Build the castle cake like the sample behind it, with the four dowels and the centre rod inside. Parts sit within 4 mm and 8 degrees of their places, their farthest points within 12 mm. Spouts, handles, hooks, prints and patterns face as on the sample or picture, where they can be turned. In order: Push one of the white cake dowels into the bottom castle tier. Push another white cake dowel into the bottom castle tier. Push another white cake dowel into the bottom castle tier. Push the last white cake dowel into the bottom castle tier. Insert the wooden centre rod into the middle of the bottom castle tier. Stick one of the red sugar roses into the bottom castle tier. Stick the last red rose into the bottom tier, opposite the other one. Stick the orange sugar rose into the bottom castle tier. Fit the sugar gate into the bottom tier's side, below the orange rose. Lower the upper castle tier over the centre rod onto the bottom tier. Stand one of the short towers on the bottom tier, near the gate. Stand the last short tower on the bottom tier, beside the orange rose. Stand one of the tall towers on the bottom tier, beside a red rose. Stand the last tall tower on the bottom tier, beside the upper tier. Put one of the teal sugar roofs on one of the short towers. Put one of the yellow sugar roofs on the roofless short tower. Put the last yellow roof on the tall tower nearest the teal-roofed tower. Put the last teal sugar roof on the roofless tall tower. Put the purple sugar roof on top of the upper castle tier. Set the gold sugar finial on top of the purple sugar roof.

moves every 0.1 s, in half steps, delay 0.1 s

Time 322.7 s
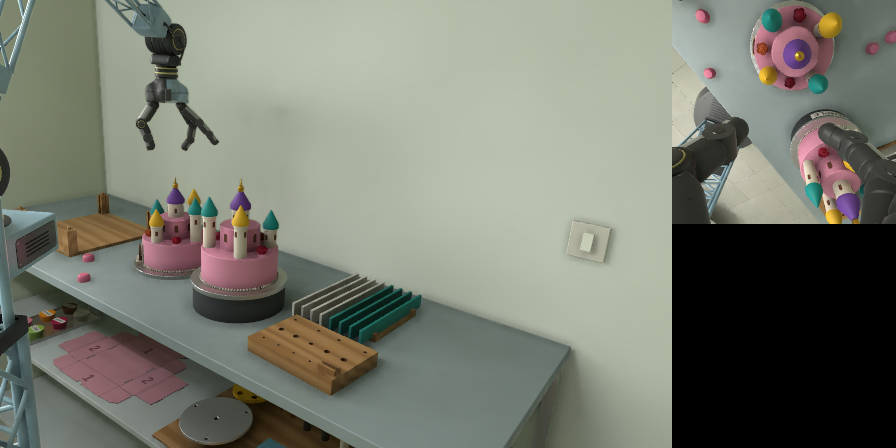C517 R387567637499600500594501533069t500453676i530624657m500545678r470624657e352445539

done
